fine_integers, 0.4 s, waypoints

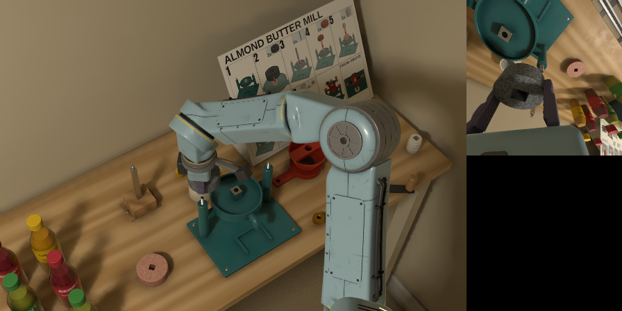R 517 -6 1010, 0 -1 -100, -78 63 0, 69. Base. Camera -136 358 2062, 51 -35 -79, -55 -83 1
51667,-554,101020,13577,-28278,107,6886,0,0,0

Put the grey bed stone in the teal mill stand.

50253,-6524,96628,9998,-29659,101,5945,3,18,0
